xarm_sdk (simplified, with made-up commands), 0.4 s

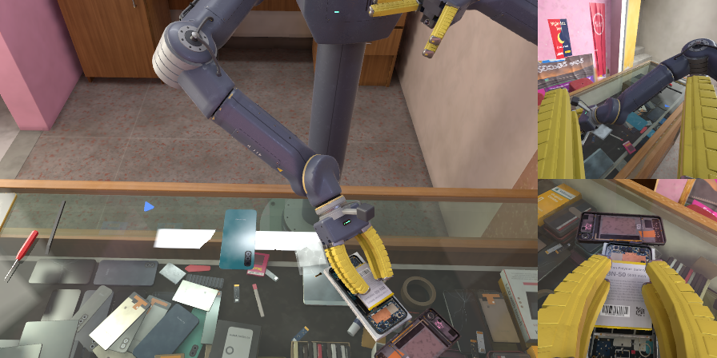R 792 -160 55, 80 33 -50, 38 -92 -1, 36. L 471 -66 412, 51 -86 -7, -84 -51 19, 110. Camera 1161 -427 798, -67 11 -74, 16 99 0
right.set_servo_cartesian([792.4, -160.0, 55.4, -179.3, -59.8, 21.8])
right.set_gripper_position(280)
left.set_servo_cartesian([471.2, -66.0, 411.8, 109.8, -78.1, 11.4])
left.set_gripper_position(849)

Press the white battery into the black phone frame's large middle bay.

right.set_servo_cartesian([791.2, -159.7, 52.4, -179.6, -59.7, 21.9])
right.set_gripper_position(260)
left.set_servo_cartesian([471.3, -65.7, 411.7, 109.8, -78.1, 11.4])
